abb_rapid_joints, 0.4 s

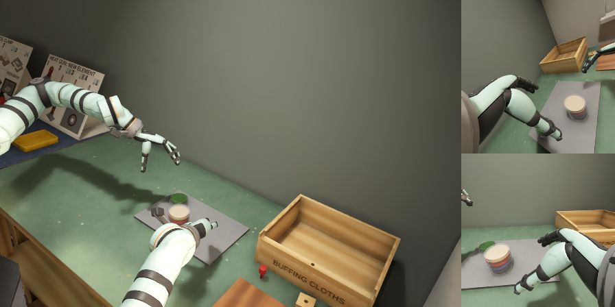R joints 78 39 -49 89 -126 48 -131, 630 55 100, -11 73 -67, 97 24 10, 81, tips 13 -11 103, 18 87 105, 3 90 105. L joints 88 95 -59 121 89 -58 82, 568 246 184, 18 -32 -93, -98 -3 -19, 81, tips 13 11 103, 18 -88 105, 4 -89 105. Torso joints 132. Base. Camera 481 -625 693, 29 84 -46, 96 -27 10
T_ROB_R: MoveAbsJ [78.4,38.6,-49.4,88.8,-126.5,47.8,-130.9], vmax, fine, tool0;
T_ROB_R: g_MoveTo 80.6;
T_ROB_R: Set_thumb [13.1,-11.1,103.0];
T_ROB_R: Set_index [17.8,87.4,104.8];
T_ROB_R: Set_middle [3.4,89.6,105.3];
T_ROB_L: MoveAbsJ [88.0,94.8,-58.5,121.0,89.0,-58.4,82.4], vmax, fine, tool0;
T_ROB_L: g_MoveTo 80.6;
T_ROB_L: Set_thumb [13.2,10.8,103.2];
T_ROB_L: Set_index [17.7,-87.6,104.8];
T_ROB_L: Set_middle [4.0,-89.1,105.2];
Set_torso [132.2];
Set_base [0.0,0.0,0.0];

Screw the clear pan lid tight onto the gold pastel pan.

T_ROB_R: MoveAbsJ [80.0,42.4,-49.1,89.9,-122.9,50.1,-134.0], vmax, fine, tool0;
T_ROB_R: Set_thumb [13.1,-11.2,103.5];
T_ROB_R: Set_index [17.9,89.3,104.6];
T_ROB_R: Set_middle [3.3,89.7,105.3];
T_ROB_L: MoveAbsJ [87.0,97.1,-58.0,121.3,90.1,-55.7,80.5], vmax, fine, tool0;
T_ROB_L: Set_thumb [13.3,10.8,103.2];
T_ROB_L: Set_index [17.7,-88.7,104.4];
T_ROB_L: Set_middle [4.0,-89.3,105.2];
Set_base [0.0,-0.1,0.0];
